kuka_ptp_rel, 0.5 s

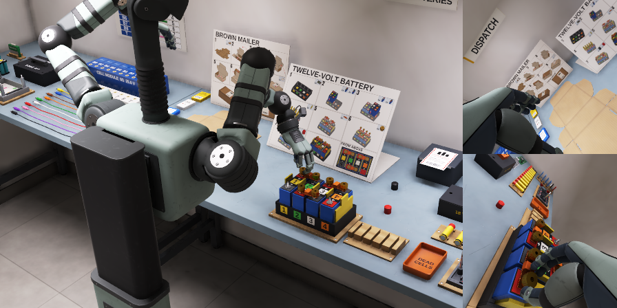R joints 126 -17 26 87 64 -52 94, 463 -149 129, 0 -1 -100, -35 -94 1, 25, tips 13 21 105, 20 58 105, 5 58 106, -8 34 55. L joints 170 60 50 103 84 -19 -53, 434 360 400, 0 0 -100, -100 0 0, 81, tips 13 10 103, 18 -89 104, 3 -89 105, -11 -90 102. Torso joints 739. Base. Camera -854 -1016 1087, 66 57 -50, 63 -78 -6

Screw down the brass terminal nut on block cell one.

R: PTP_REL {A1 9.85, A2 5.25, A3 5.91, A4 25.67, A5 -9.24, A6 36.34, A7 -21.32}
R: GRIP(25.0)
L: PTP_REL {A1 -0.01, A2 0.02, A3 0.00, A4 0.05, A5 -0.01, A6 0.02, A7 0.03}
